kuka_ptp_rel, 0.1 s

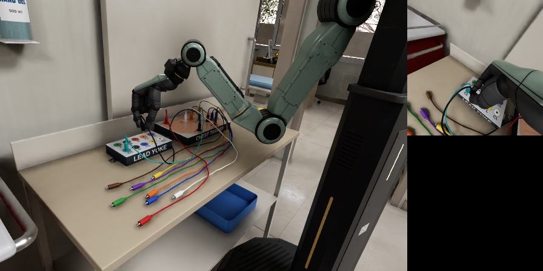R joints -63 17 119 -4 -98 34, 314 511 141, -20 23 -95, 83 55 -5, 0, tips 17 43 149, 22 69 150, 8 54 75, -13 52 67. Torso joints 608. Base. Camera -378 748 424, 76 -51 -40, -52 -85 9

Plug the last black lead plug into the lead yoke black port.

PTP_REL {A1 0.64, A2 -1.90, A3 0.39, A4 -1.03, A5 2.47, A6 5.97}
GRIP(0.6)
SET_thumb({thumb_x 0.0, thumb_y -1.0, thumb_z 0.0})
SET_index({index_x -0.2, index_y 1.0, index_z 0.0})
